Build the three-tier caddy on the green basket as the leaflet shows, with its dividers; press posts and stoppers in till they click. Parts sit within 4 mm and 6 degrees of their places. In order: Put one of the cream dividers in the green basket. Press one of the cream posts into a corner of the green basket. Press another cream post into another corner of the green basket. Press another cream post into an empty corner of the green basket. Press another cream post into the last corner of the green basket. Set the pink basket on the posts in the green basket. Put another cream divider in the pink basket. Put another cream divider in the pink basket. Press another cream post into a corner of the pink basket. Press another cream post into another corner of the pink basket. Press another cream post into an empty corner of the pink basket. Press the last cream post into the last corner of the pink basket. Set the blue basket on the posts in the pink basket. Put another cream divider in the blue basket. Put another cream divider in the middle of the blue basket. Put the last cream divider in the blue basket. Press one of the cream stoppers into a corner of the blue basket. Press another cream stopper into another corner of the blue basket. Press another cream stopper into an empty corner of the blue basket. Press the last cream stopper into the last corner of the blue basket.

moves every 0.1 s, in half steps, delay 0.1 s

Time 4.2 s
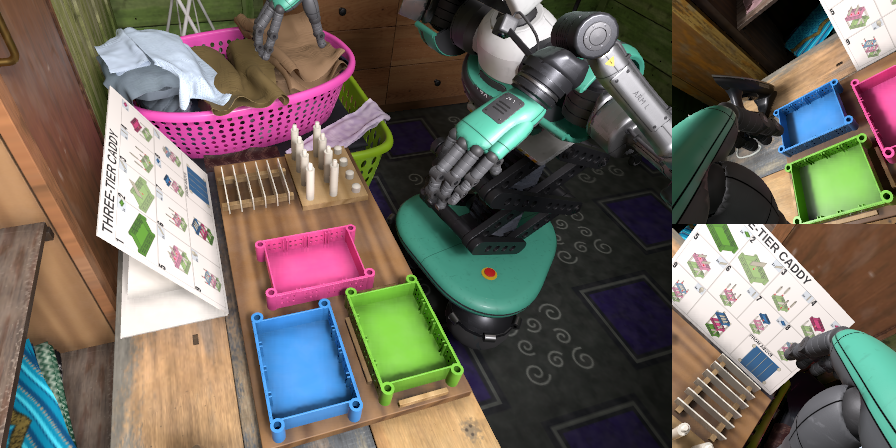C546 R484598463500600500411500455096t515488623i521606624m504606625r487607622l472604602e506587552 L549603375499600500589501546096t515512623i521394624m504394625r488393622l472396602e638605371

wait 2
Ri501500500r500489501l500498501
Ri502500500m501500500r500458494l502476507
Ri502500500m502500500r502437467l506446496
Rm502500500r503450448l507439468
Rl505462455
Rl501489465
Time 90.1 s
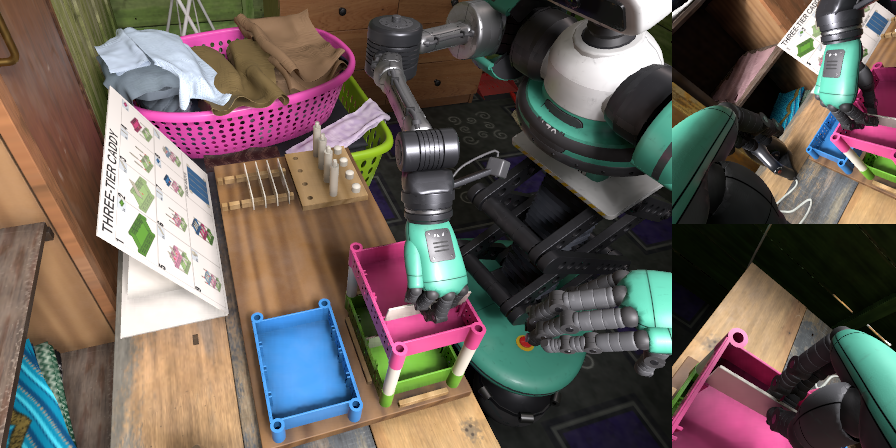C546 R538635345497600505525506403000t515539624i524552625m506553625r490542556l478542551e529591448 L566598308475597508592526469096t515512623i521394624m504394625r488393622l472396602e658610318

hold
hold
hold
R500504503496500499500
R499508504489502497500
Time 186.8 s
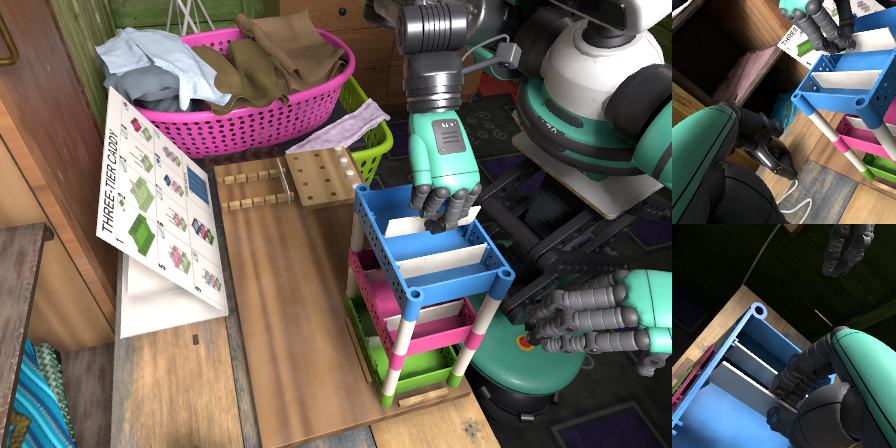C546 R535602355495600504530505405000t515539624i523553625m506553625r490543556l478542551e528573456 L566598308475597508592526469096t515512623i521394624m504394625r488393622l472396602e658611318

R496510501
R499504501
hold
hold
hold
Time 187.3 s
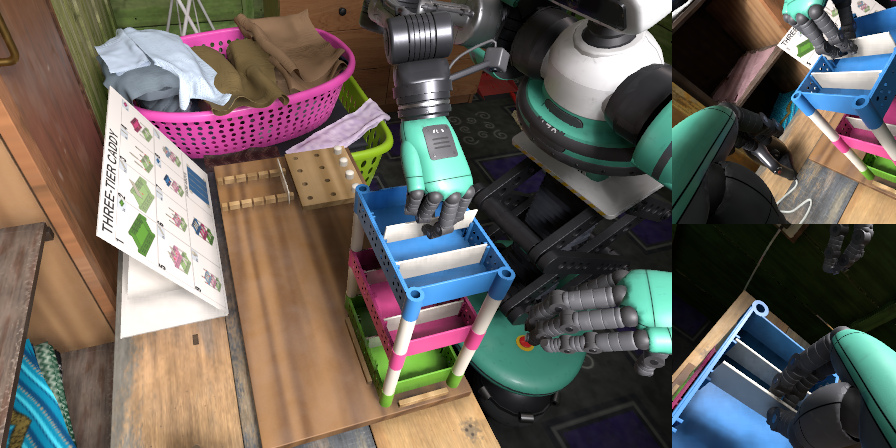C546 R535604355497600502531503405000t515539624i523553625m506552625r490543556l478542551e527574457 L566598308475597508592526469096t515512623i521394624m504394625r488393622l472396602e658611318

R500504503493500496500
R499510504486500495500
R497516506484500496500
R499518504489500497500
R500518503491500497500
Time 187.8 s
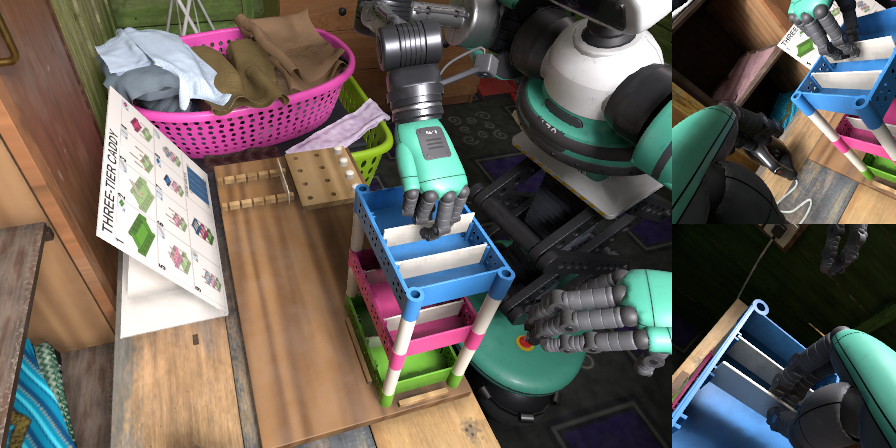C546 R534607355500600493531494405000t515539624i523553625m506552625r490543556l478542551e524579462 L566598308475597508592526469096t515512623i521394624m504394625r488393622l472396602e658611318

R501518501
R500514503
R501512501
Rt500511496i499495498
hold
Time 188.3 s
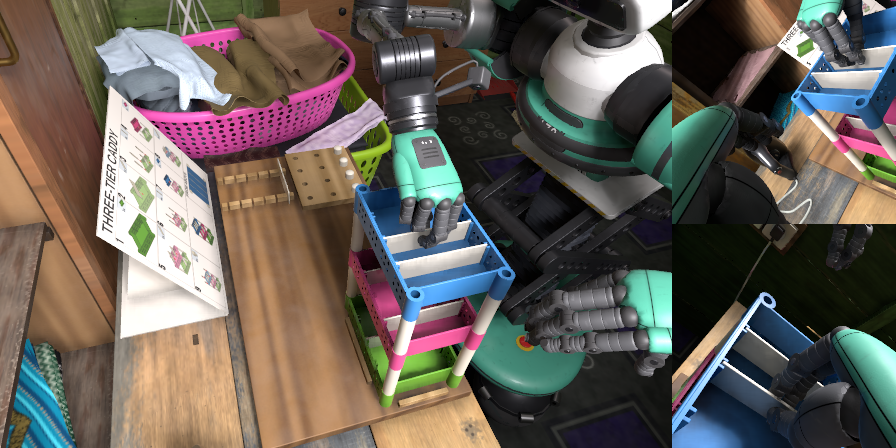C546 R535610356501600491531491405000t514539624i523553625m506552625r490543556l478542551e523581464 L566598308475597508592526469096t515512623i521394624m504394625r488393622l472396602e658611318

R500502500
hold
Rt500508498i500496499m500495498
Rt500503499i500499499m500498499
Rt500499500i500501500m500501500
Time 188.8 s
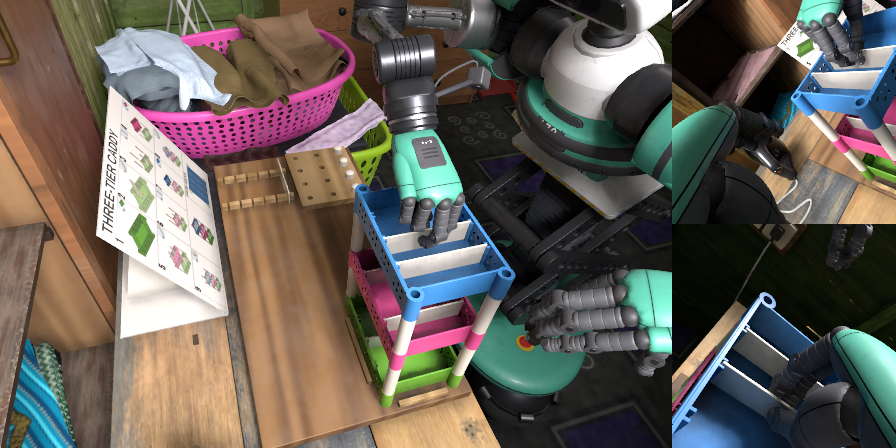C546 R534610356501600491531491405000t514539624i523553625m506553625r490543556l478542551e523581464 L566598308475597508592526469096t515512623i521394624m504394625r488393622l472396602e658611318

Rt500499500
Rt500498500i500502500m500502500
Rt500498500i500503500m500503500
Rt500496500i500504500m500504500
Rt500498500m500505500r500499502l500499501
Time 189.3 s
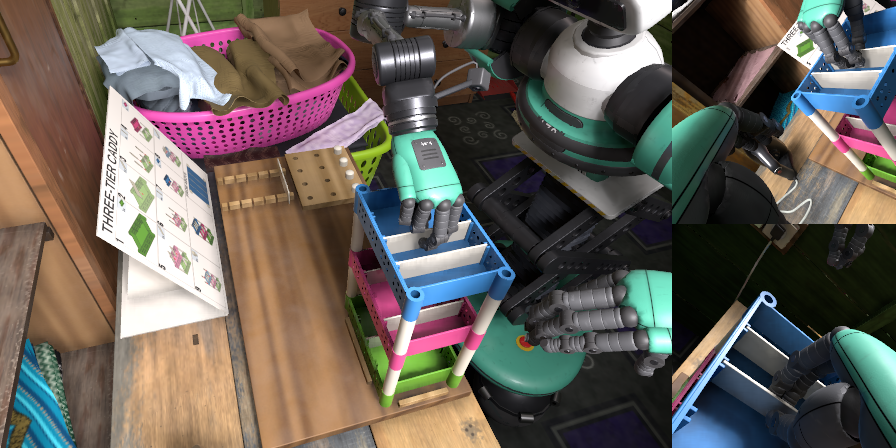C546 R534610356501600492531492405005t514536624i523556625m506556625r490543556l478542551e523581464 L566598308475597508592526469096t515512623i521394624m504394625r488393622l472396602e658611318

Rt501498500i500503500r500497503l501497503
Rr500498506l501498505
R500496500m500501500r500499504l500499503
R500484500i500501501r500500503l500500502
R501468501r500500502l500500502e504480499
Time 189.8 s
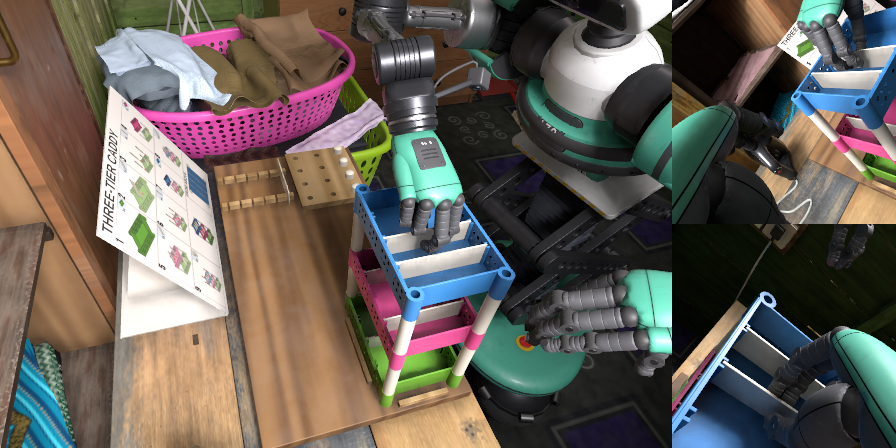C546 R534609355501600492531492405011t515534624i523560625m506560625r490540562l478539555e523581463 L566598308475597508592526469096t515512623i521394624m504394625r488393622l472396602e658611318

R500442503r500500502e507470498
R496424510500504500500r500500502e508462500
R481432534500514500500r500500502l501500502e499466530
R466456561501526499500r500500502e490472565
R455486581501536499500r500500502
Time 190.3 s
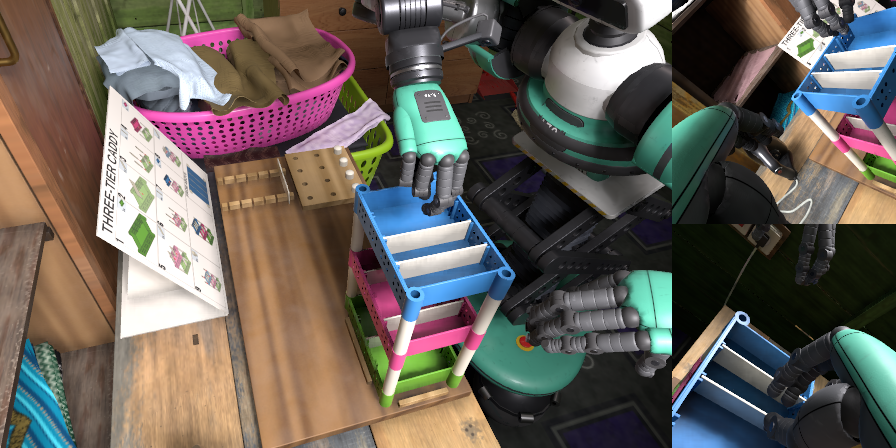C546 R531595362500600491522492403011t515534624i523560626m506560625r490540565l479539558e523573469 L566598308475597508592526469096t515512623i521394624m504394625r488393622l472396602e658610318

R451504586501540499500l500500501
R451514589501540499500
R451522589503538497500
R451528589504538499500e505502590
R451534589504540499500e510504590
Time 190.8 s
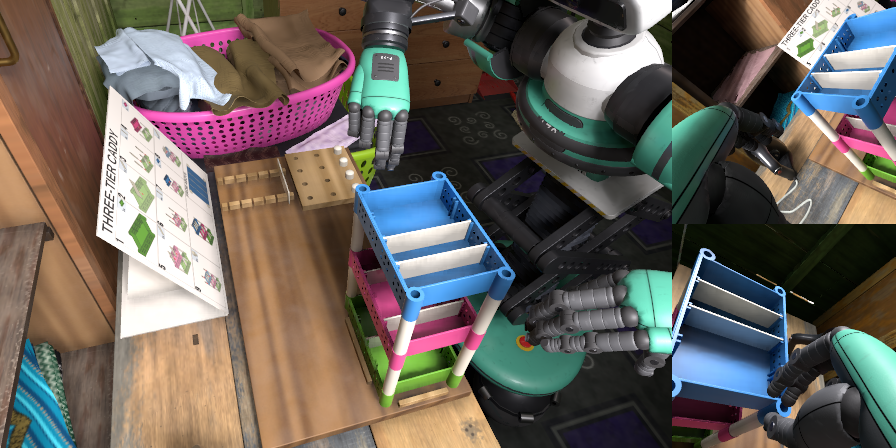C546 R518599385499600493486493401011t515534624i523560626m506560625r490540566l479539559e521573494 L566598308475597508592526469096t515512623i521394624m504394625r488393622l472396602e658611318

R451534589504540499500e513510582
R449536590503540497500e517514580
R449538590503538500500
R451540589503538500500
R449542587504540499500
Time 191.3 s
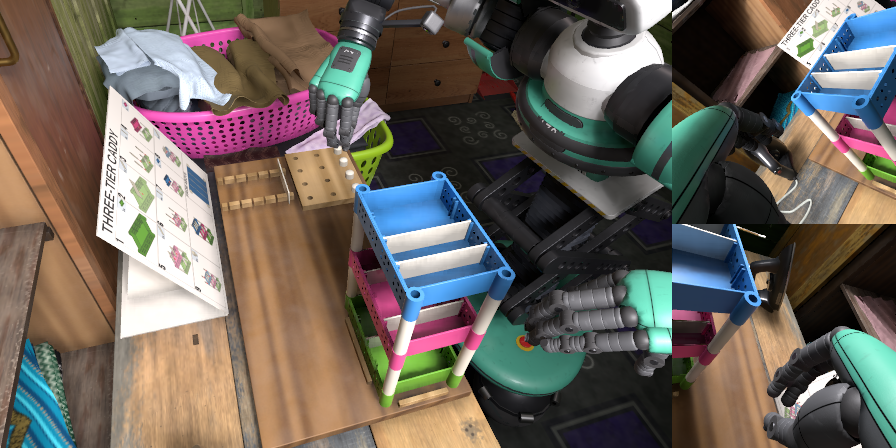C546 R506608406498600495456494411011t515534624i523560626m506560625r490540566l479539559e525576511 L566598308475597508592526469096t515512623i521394624m504394625r488393622l472396602e658611318

R449546587503540497500
R451550589504538499500
R451552589503538500500e532522556
R451556586503538500500e533516552
R452558584503538500500e532518545
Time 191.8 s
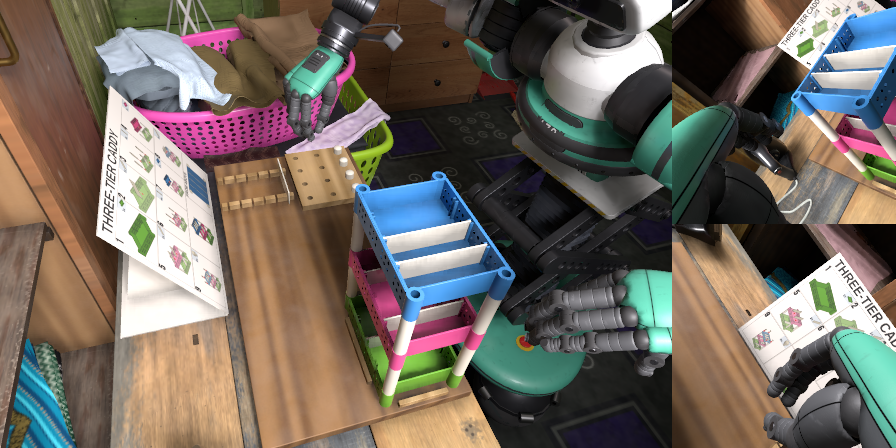C546 R492622431498600497425497434011t515534624i523560626m506560625r490540566l479539559e534584530 L566598308475597508592526469096t515512623i521394624m504394625r488393622l472396602e658611318

R455564581504538499500
R456572577503536497500
R458578573501532499500
R462584569503530500500
R469590559503526500500
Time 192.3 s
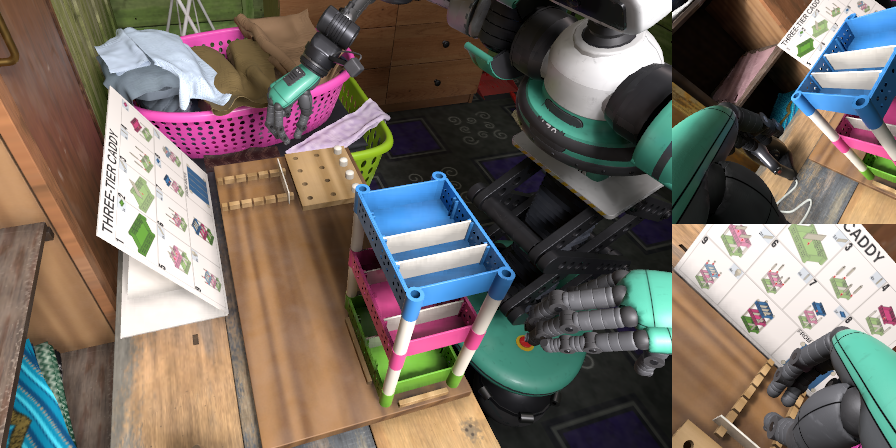C546 R481641451500600500408499460011t515534624i523560626m506560625r490540566l479539559e541590538 L566598308475597508592526469096t515512623i521394624m504394625r488393622l472396602e658611318

R474596547503522500500
R479592533500514500500
R489582520500508500500
R496558510
R499536504501502501500
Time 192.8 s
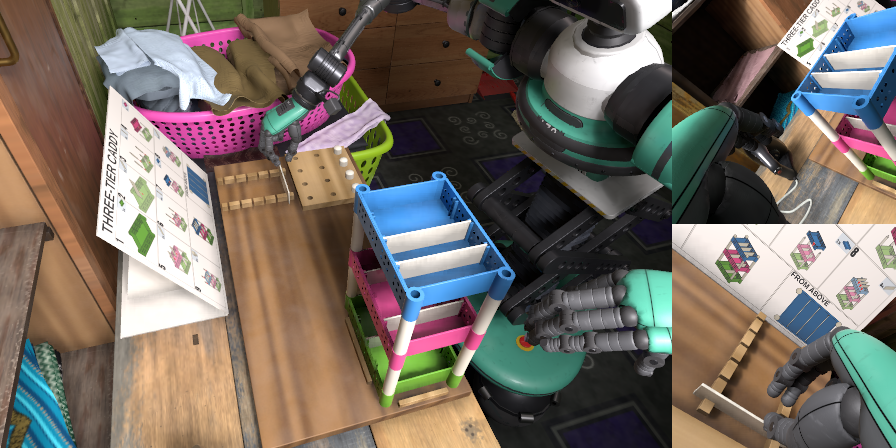C546 R477663459500600501404500471011t515534624i523560626m506560625r490540566l479539559e541594538 L566598308475597508592526469096t515512623i521394624m504394625r488393622l472396602e658611318

R500516500
hold
hold
hold
R500512500497500500500
R500526500
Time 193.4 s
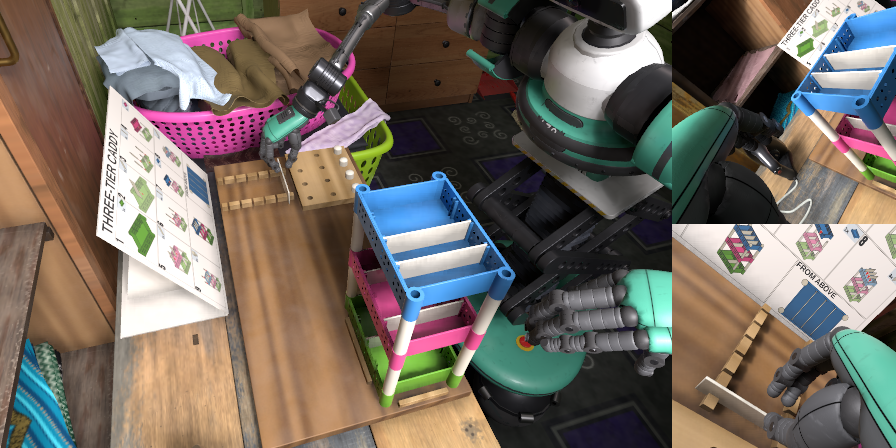C546 R477665459500600501404500471011t515534624i523560626m506560625r490540566l479539559e540595538 L566598308475597508592526469096t515512623i521394624m504394625r488393622l472396602e658611318

R501536501
R500536500e493500493
R500530500
R500518500
R501512501500502500500
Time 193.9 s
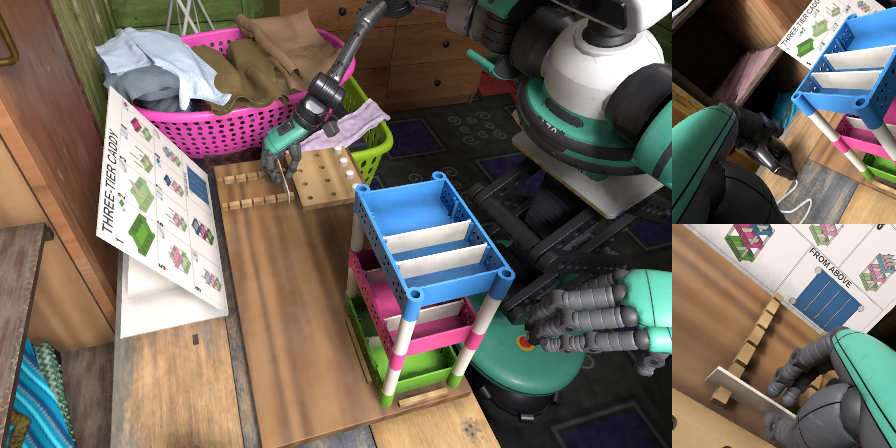C546 R477673459500600500404500471011t515534624i523560626m506560625r490540566l479539559e539596537 L566598308475597508592526469096t515512623i521394624m504394625r488393622l472396602e658610318

hold
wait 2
Rt500504500i500494500m500495500
hold
Rt500504500i500493499m500495500
Rt500504500i500494499m500495499
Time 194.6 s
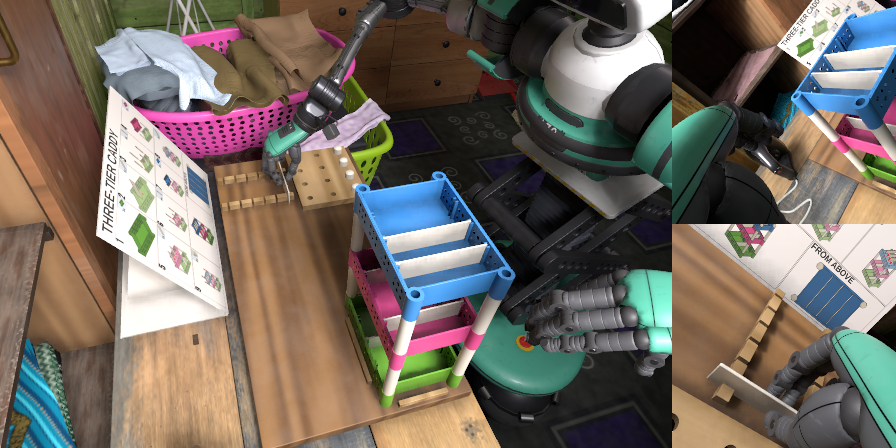C546 R477674459500600500404500472005t515536624i523556626m506557626r490540566l479539559e539596536 L566598308475597508592526469096t515512623i521394624m504394625r488393622l472396602e658610318

Rt500504500m500495500
Rt500502499i500499499m500499499
Rt501507497i499497498m500498498r500500498l500500499
Rt501512496i498495498m500496497r500500497l501500497
R500490500t501512496i498494498
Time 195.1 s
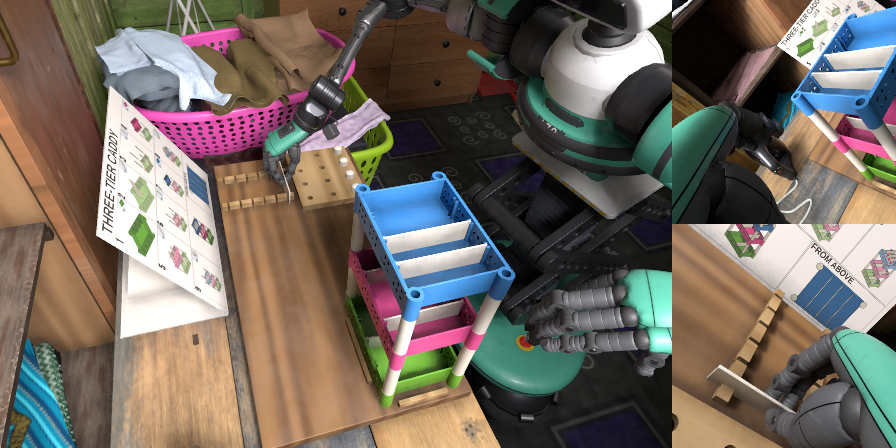C546 R477674459500600500404500472000t515539624i524553625m506553625r490540565l479539559e539596536 L566598308475597508592526469096t515512623i521394624m504394625r488393622l472396602e658610318

R500476500m499495498r500500497l501501497
R500452500i499493497r500500497
R501424499500498500500m499494497l500500498
R508402489500494500500r500500497l500500498
R516396474500488500500
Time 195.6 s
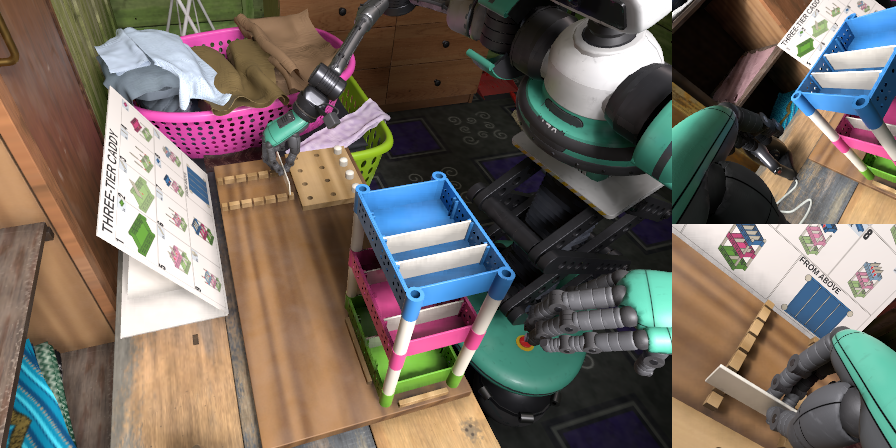C546 R477665459500600500404500472000t515539624i524553625m506553625r490540561l479540555e540594538 L566598308475597508592526469096t515512623i521394624m504394625r488393622l472396602e658610318

R525400460501480499500r500501497l500501498
R533406446503472500500
R540412436503468500500e481476482
R541418431503466500500r500501498l500501498e477472475
R544422428503464500500
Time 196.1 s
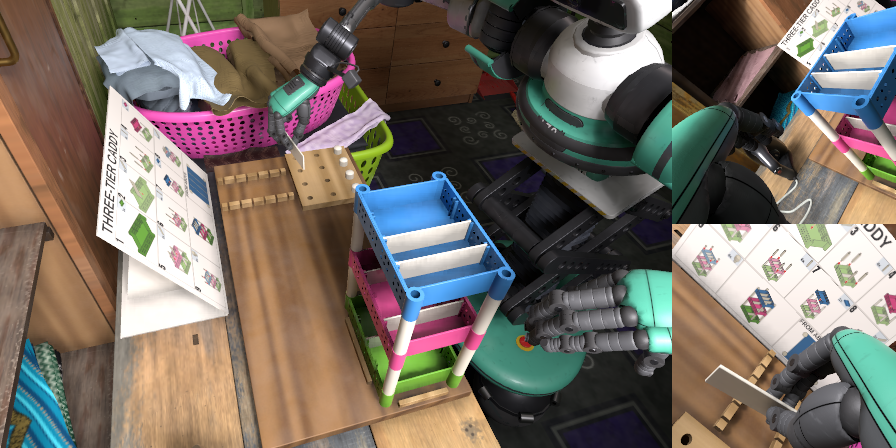C546 R484638446499600501413500451000t515539624i524552625m506553625r490541558l479541552e538588536 L566598308475597508592526469096t515512623i521394624m504394625r488393622l472396602e658611318

R547426423501464499500
R548432421501462499500m500495498r499502499
R547434420503460500500
R548436421503460500500e469466445
R549438420500462500500e472466443
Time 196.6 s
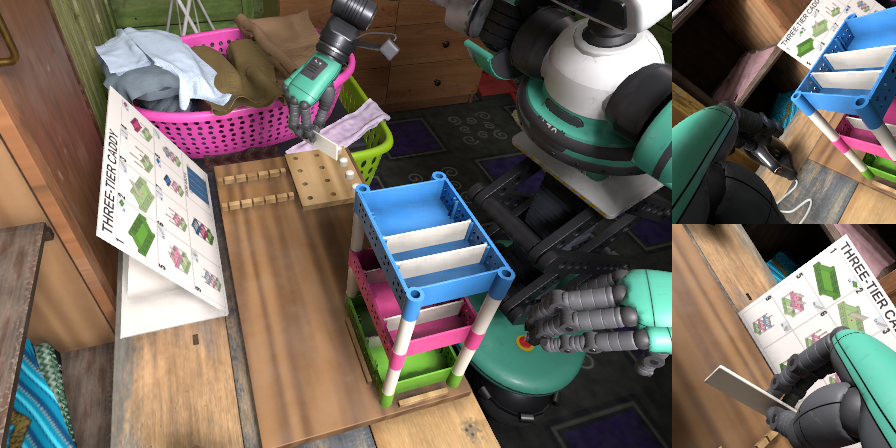C546 R496620426498600503434501425000t515539624i524552625m507553625r490543556l478542551e530581524 L566598308475597508592526469096t515512623i521394624m504394625r488393622l472396602e658610318

R549442420500462500500e473470438
R549446420503460500500e475470434
R548446421503460500500e477470428
R548448421500462500500e482474427
R549450420500462500500e484476424
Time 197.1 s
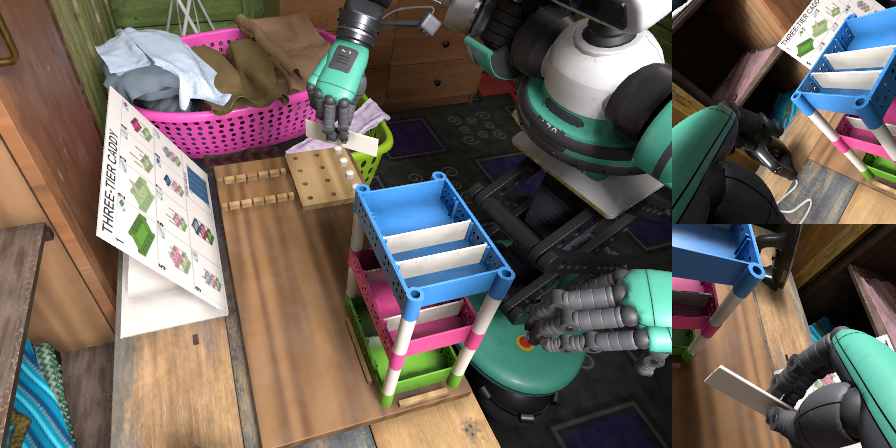C546 R508607407497600505461503408000t515539624i524552625m507553625r490543556l478542551e525574510 L566598308475597508592526469096t515512623i521394624m504394625r488393622l472396602e658611318

R549450420501460501500e489476417
R549456420503460500500e493480415
R549458420501462499500e497482411
R548466421500462500500e501486412
R548474421501460501500e507488409
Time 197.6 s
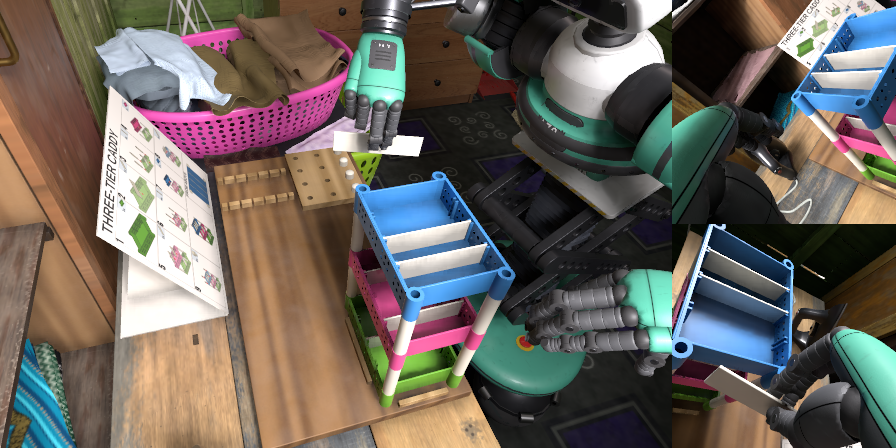C546 R520595386496600505495505400000t515539624i524552625m507553625r490543556l478542551e522569488 L566598308475597508592526469096t515512623i521394624m504394625r488393622l472396602e658610318

R545486427501464501500
R541506437500470500500
R527522457500478500500
R514528477500488500500
R504520493t502511496m499494497
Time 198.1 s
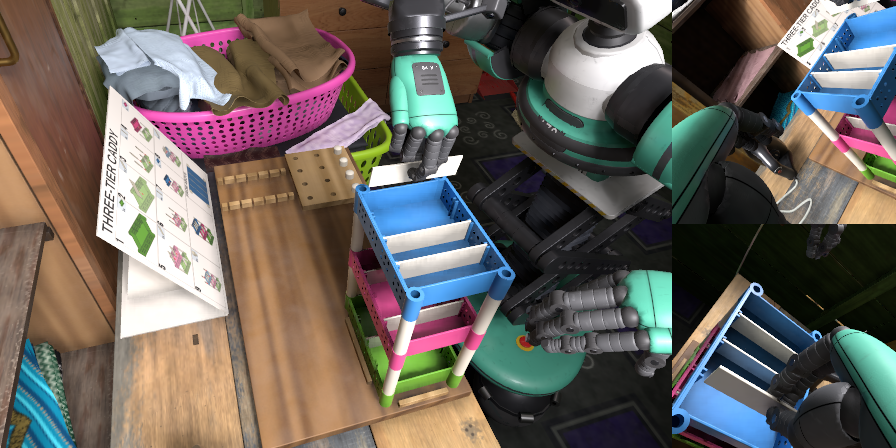C546 R531594369494600505524507403000t515539624i524552625m507553625r490543556l478542551e524569469 L566598308475597508592526469096t515512623i521394624m504394625r488393622l472396602e658610318

hold
hold
hold
R500500500
R500504497499502501500
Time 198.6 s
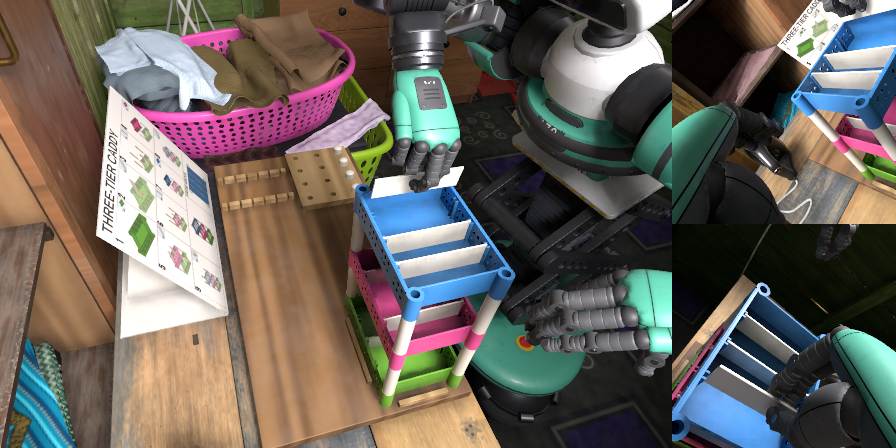C546 R531596368493600505526507404000t515539624i524552625m506553625r490543556l478542551e524570468 L566598308475597508592526469096t515512623i521394624m504394625r488393622l472396602e658611318

R504512493500506506500
R504516490500506506500
R505516491500504503500
R503514494
R504512499
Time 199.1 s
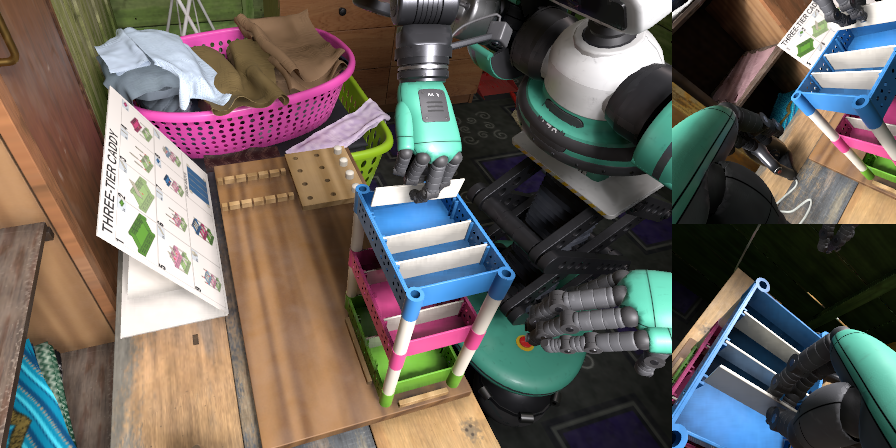C546 R532600366491599505522507403000t515539624i524552625m506553625r490543556l478542551e524570467 L566598308475597508592526469096t515512623i521394624m504394625r488393622l472396602e658611318

R504508499501498499500
R501508499501496496500
R497510497498496493500
R496516499496498490500e494512506
R496514501
